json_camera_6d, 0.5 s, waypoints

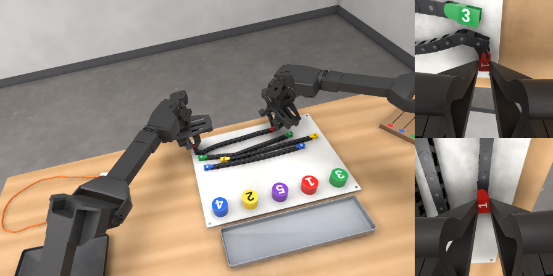R 213 -35 853, 10 61 79, -37 -72 60, 12. L -41 18 840, 22 44 87, -96 24 13, 12. Camera 635, -13 -68 -72
{"right": {"position": [0.213, -0.035, 0.853], "rotation": [-0.926, 0.347, -0.152, -0.366, -0.715, 0.595], "gripper": 0.012}, "left": {"position": [-0.041, 0.018, 0.840], "rotation": [0.150, 0.866, -0.476, -0.963, 0.238, 0.129], "gripper": 0.012}}

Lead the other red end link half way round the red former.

{"right": {"position": [0.221, -0.043, 0.848], "rotation": [-0.923, 0.347, -0.164, -0.375, -0.718, 0.586], "gripper": 0.009}, "left": {"position": [-0.049, 0.022, 0.832], "rotation": [0.706, 0.600, -0.376, -0.686, 0.711, -0.153], "gripper": 0.009}}
